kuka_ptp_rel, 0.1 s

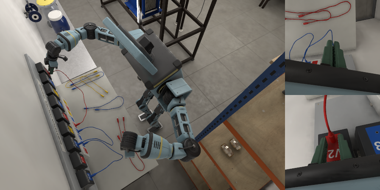R joints 119 54 -86 79 79 -75 26, 653 -408 1111, 51 -1 -86, 1 100 -1, 24. L joints 129 71 -84 109 103 -105 16, 428 382 1140, 6 -4 -100, 43 91 -1, 3. Torso joints 454. Base. Camera 452 580 2128, -24 -41 -88, -86 51 -1

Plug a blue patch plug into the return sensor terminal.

R: PTP_REL {A1 2.17, A2 1.57, A3 -1.66, A4 2.63, A5 1.05, A6 -0.58, A7 1.11}
L: PTP_REL {A1 -0.11, A2 0.00, A3 -0.07, A4 0.02, A5 -0.05, A6 0.09, A7 -0.01}
L: GRIP(6.4)
